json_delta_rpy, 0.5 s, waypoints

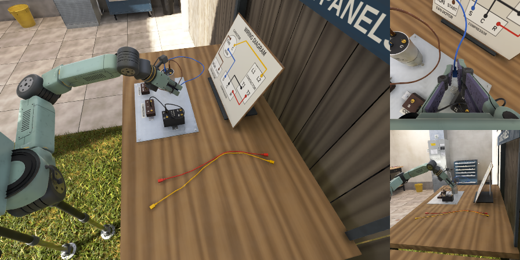R 730 258 970, 63 13 -76, 35 -92 14, 9. Base. Camera 541 -371 1522, 25 57 -79, 91 -41 -1

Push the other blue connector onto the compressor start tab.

{"arm": {"position": {"x": -88.2, "y": 70.3, "z": -20.4}, "rotation": {"roll": 10.3, "pitch": -5.2, "yaw": -30.9}, "grip": 0.00}, "base": {"forward": 0.0, "left": 0.1, "turn_left": 0.0}}
